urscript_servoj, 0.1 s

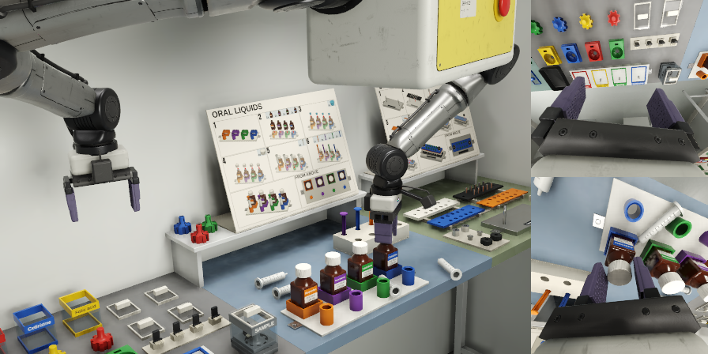R joints 15 63 -75 107 37 -52 -138, 245 -359 958, 0 0 -100, -27 96 0, 41. L joints 80 46 -110 105 74 -66 36, 472 231 1159, 0 0 -100, -47 -88 0, 94. Torso joints 677. Base. Camera -389 795 1486, 63 -73 -28, -77 -64 -5
servoj([0.2659, 1.1044, -1.3109, 1.8632, 0.6383, -0.9135, -2.4050]) # right
rq_move(143) # right
servoj([1.3911, 0.7953, -1.9254, 1.8343, 1.2980, -1.1438, 0.6315]) # left
rq_move(0) # left
set_torso([0.677])
set_base([0.000, 0.000, 0.0000])

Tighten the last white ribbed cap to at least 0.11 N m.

servoj([0.2660, 1.1050, -1.3105, 1.8627, 0.6397, -0.9130, -2.4092]) # right
rq_move(245) # right
